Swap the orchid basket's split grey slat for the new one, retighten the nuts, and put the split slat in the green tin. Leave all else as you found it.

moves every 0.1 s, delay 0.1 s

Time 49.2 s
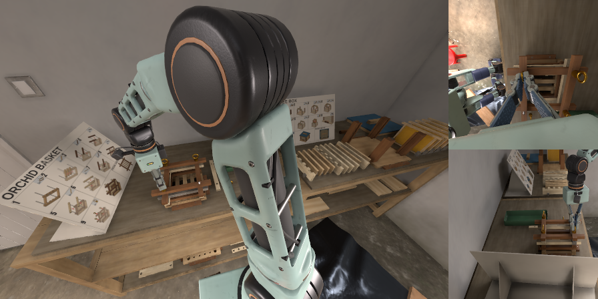C540 R440616337500600500444500583005e502510287

R500500502500443500500
R500500502500442500500
R500500502500443500500
R500499502500443500500
R499499502500443500500
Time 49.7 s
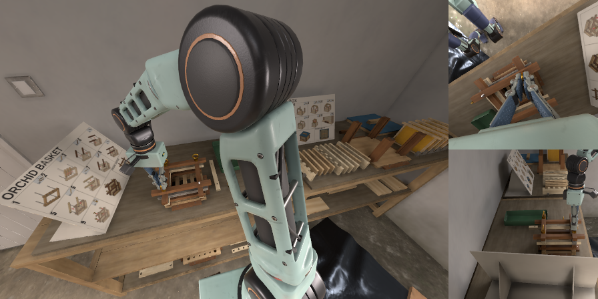C540 R440616337500600501401500490005e505511290

R499500502500442500500
R500500502500442500500
R500500502500444500500
R499500501500444500500
R499499501500443500500
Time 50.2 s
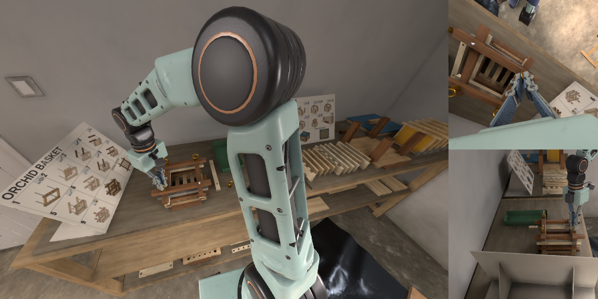C540 R440616337499600500462500407005e507511293

R499499502500442500500
R499499502500443500500
R499499501500443500500
R499499501501443500500
R499499501501443501500
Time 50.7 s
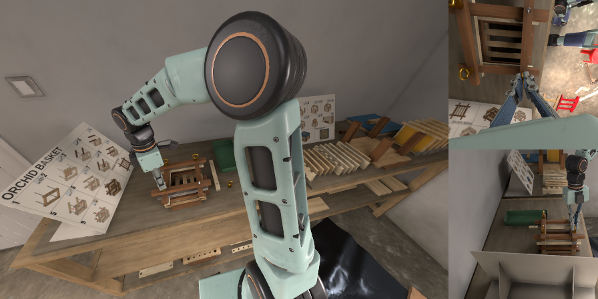C540 R440616337500600500564500423005e510512297

R499499501500443500500e509504512
R499499501500442500500
R499499501500442501500
R499499501500444501500
R499499501500447501536
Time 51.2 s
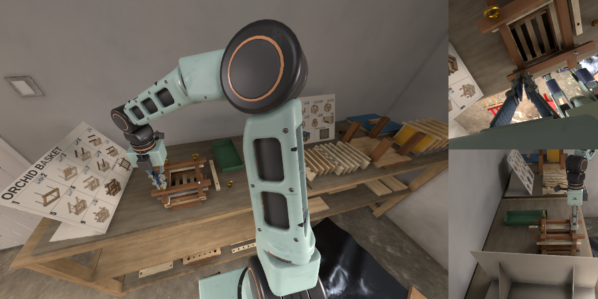C540 R440616337500600500598500520005e514514303

R499499501500467501500
hold
hold
R500500500500500500500
hold
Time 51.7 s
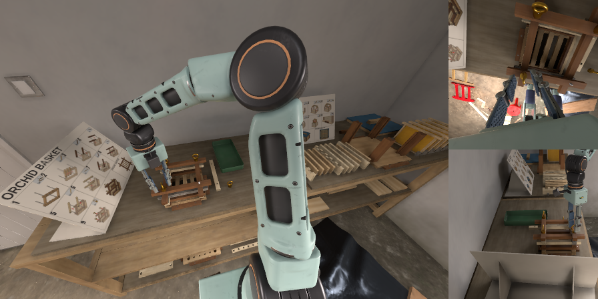C540 R440615337499600500576500565042e516515306

R500500500500504500500
R500500500500525500500
R500500500500546500500
R500500500500556500500
R500500499500558500500
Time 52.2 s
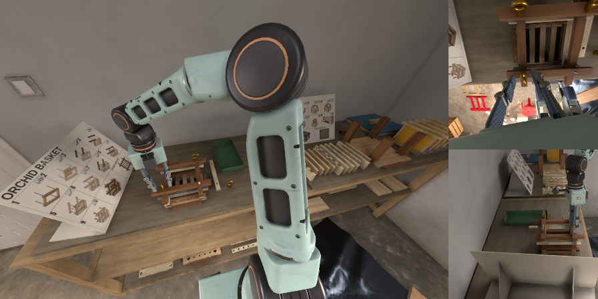C540 R440615337499600500594501534042e515514303

R500500500500557500500
R500500500500557500500
R500500500500558500500
R500500500499557500500
R500500500499557500500
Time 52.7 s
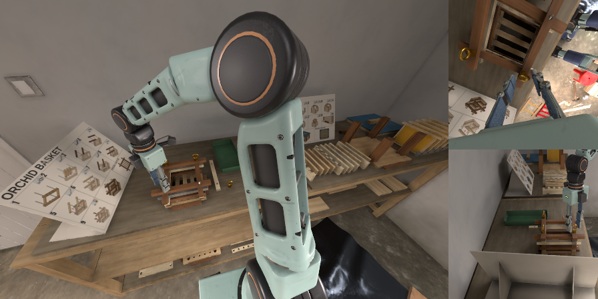C540 R440615337499600501572501431042e511512297

R500500500500558499500
R500500499500557499500
R500500500500557500500
R501500500500557500500
R500500500500558500500
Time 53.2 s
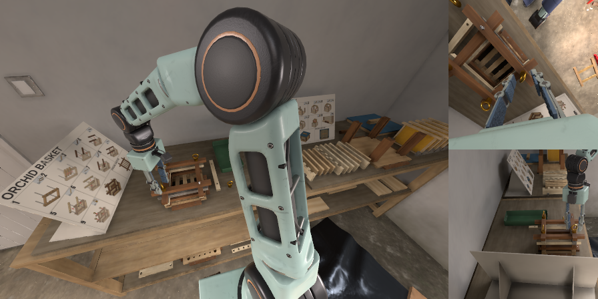C540 R440615337499600500471500404042e507511293

R500500500500557500500
R500500500500558500500
R500500500500559500500
R500500500500557500500
R500500500500558500500
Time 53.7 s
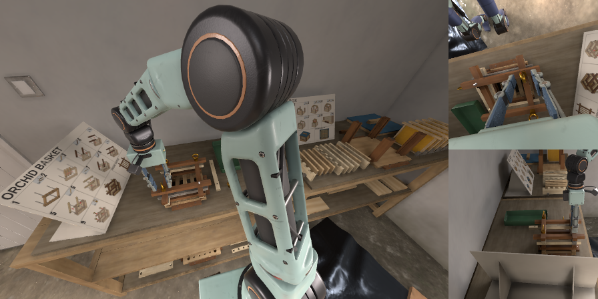C540 R440615337499600500401500483042e505511290

R500500500500558500500
R500500499500558500500
R500500499500557500500
R500500500500557500500
R500500500500558500500
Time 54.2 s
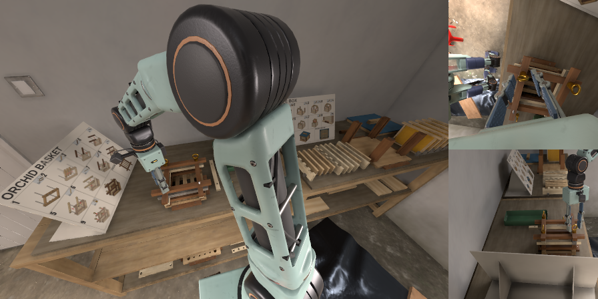C540 R440615337499600500441500581042e502510287

R500500500501558500500
R500500500501554500460
R500500500500534500460
R500500500500511500460
hold
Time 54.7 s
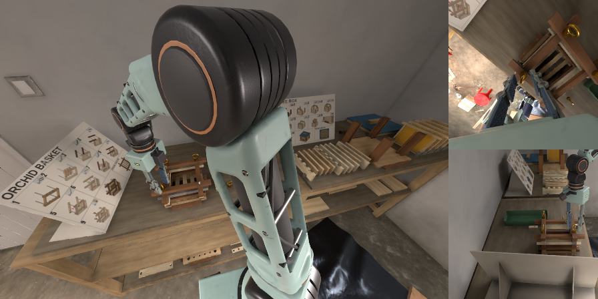C540 R440615337499600500531500595032e501510284

R500500500500500500500
hold
hold
hold
hold
